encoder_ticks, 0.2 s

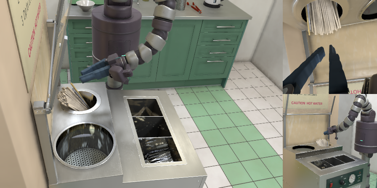R joints 4 21 -26 26 -35 19 159, 462 -217 479, 1 -93 -37, 100 1 0, 20. Torso joints 396. Camera 1455 -234 1153, -76 23 -60, 22 97 9
2091,2282,1753,2346,1648,2263,3853,20,396

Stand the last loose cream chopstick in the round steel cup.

2060,2275,1766,2346,1662,2270,3830,20,396
